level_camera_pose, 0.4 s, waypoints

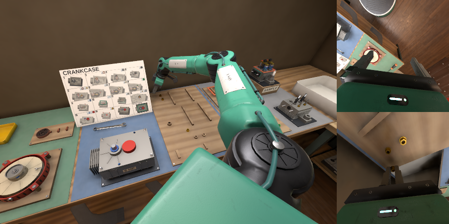R -91 551 809, -39 92 6, -8 3 -100, 12. L -516 168 -50, 0 100 0, -66 0 -75, 110. Base. Head -49 42. Camera 597, 0 68 74, 100 0 0
R477638452461592506492503400012 L371542237500600500434500425110 B500500500 E500500

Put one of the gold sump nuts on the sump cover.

R480627436461592495519503402000 E501500
